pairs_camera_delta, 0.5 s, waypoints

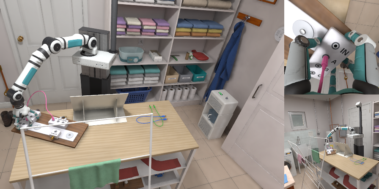R -845 194 1374, -11 77 63, -86 -39 34, 81, tips 0 -53 146, 64 -22 147, 21 31 146, -27 47 147, -72 -30 149. Base. Camera 1096, 12 -81 -57

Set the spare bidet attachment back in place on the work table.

position x=+8 y=-18 z=-10 rotation rx=-1.3 ry=-2.7 rz=+2.8 grip=-15 thumb thumb_x=+0 thumb_y=+18 thumb_z=-4 index index_x=-39 index_y=+14 index_z=-7 middle middle_x=-13 middle_y=-34 middle_z=-19 ring ring_x=+5 ring_y=-30 ring_z=-7 little little_x=+28 little_y=+26 little_z=+2 | base forward=+0 left=+0 turn_left=+0.0
